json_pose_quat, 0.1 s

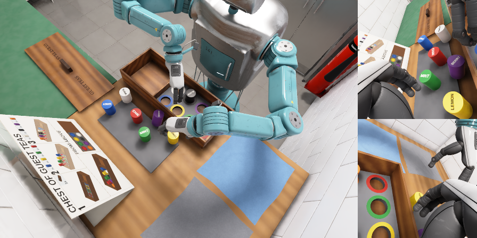R 473 27 155, 0 0 -100, 70 71 0, 60, tips 15 9 125, 21 84 126, 4 84 125. L 610 150 166, 0 0 -100, -48 88 0, 65, tips 15 -7 124, 21 -87 125, 4 -87 125. Base. Camera 818 319 844, -34 -27 -90, -67 74 3
{"right": {"position": [0.473, 0.027, 0.155], "rotation": [0.002, 0.378, 0.926, 0.001], "gripper": 0.060, "thumb": [0.015, 0.009, 0.125], "index": [0.021, 0.084, 0.126], "middle": [0.004, 0.084, 0.125]}, "left": {"position": [0.610, 0.150, 0.166], "rotation": [0.002, -0.246, 0.969, 0.000], "gripper": 0.065, "thumb": [0.015, -0.007, 0.124], "index": [0.021, -0.087, 0.125], "middle": [0.004, -0.087, 0.125]}, "base": [0.000, 0.000, 0.000]}

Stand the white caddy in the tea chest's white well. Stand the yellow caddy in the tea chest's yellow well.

{"right": {"position": [0.491, -0.010, 0.156], "rotation": [0.002, 0.361, 0.932, 0.001], "gripper": 0.062, "thumb": [0.015, 0.009, 0.124], "index": [0.021, 0.086, 0.126], "middle": [0.004, 0.085, 0.126]}, "left": {"position": [0.605, 0.143, 0.161], "rotation": [0.002, -0.229, 0.973, 0.000]}}
